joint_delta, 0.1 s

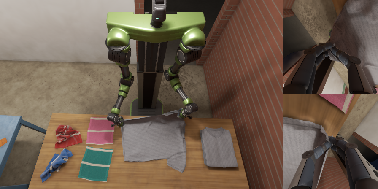R joints 21 -12 93 24 -80 133, 304 -273 865, -46 6 -89, -79 -49 37, 0, tips 0 -7 146, 12 4 147, -12 5 148. L joints 23 -21 115 22 -96 130, 257 278 953, -46 0 -89, 73 -57 -38, 0, tips 0 9 146, 12 -4 147, -12 -4 147. Torso joints 814. Base. Camera 752 -91 2293, -46 1 -89, 1 100 0

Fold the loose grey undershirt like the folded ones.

R481538459488494526500t500529482i500478488m500475486 L481546440495513520500t500471482i500523487m500523486 B500500500
